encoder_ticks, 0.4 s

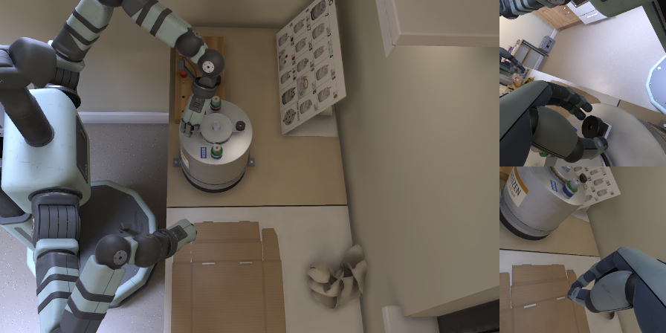R joints 159 78 68 133 78 -26 -60, 359 -264 1048, 0 0 -100, 83 56 0, 0, tips 13 37 104, 14 46 105, 5 37 57, -8 35 50. L joints 144 22 37 98 1 -65 -96, 417 63 1023, -1 1 -100, 49 87 0, 34, tips 13 -16 104, 20 -63 105, 5 -63 105, -8 -34 55. Torso joints 652. Base. Camera 372 -599 2264, 14 38 -91, 99 -14 9
3860,2936,2818,3558,2937,1751,1364,0,13,37,104,14,46,105,5,37,57,-8,35,50,3684,2301,2469,3168,2055,1307,961,34,13,-16,104,20,-63,105,5,-63,105,-8,-34,55,652,0,0,2048

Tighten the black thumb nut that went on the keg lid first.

3860,2936,2818,3558,2937,1751,1365,0,13,39,103,14,44,104,5,37,57,-8,35,50,3686,2301,2468,3170,2055,1310,961,34,13,-16,104,20,-64,106,5,-62,105,-8,-34,54,652,0,0,2048
